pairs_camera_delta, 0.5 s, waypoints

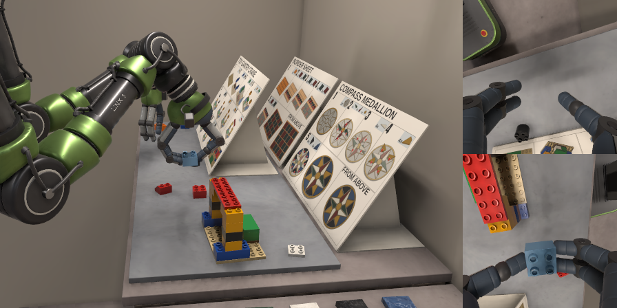R -87 19 967, -3 94 34, -99 3 -16, 25, tips 0 -20 127, 12 22 130, -12 22 130. L -226 -62 1342, -3 94 33, 23 -32 92, 47, tips 0 32 145, 12 -32 146, -12 -32 146. Base. Camera 495, 3 -94 -34

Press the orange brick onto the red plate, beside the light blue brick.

R: position x=+51 y=+5 z=-126 rotation rx=-0.7 ry=-3.2 rz=-1.2 grip=-15 thumb thumb_x=+0 thumb_y=+17 thumb_z=-9 index index_x=+0 index_y=-17 index_z=-8 middle middle_x=+0 middle_y=-17 middle_z=-8 | L: position x=-10 y=-52 z=+141 rotation rx=+1.5 ry=-25.5 rz=-9.1 grip=+1 thumb thumb_x=+0 thumb_y=+0 thumb_z=+0 index index_x=+0 index_y=+0 index_z=+0 middle middle_x=+0 middle_y=+0 middle_z=+0 | base forward=+0 left=+0 turn_left=+0.0
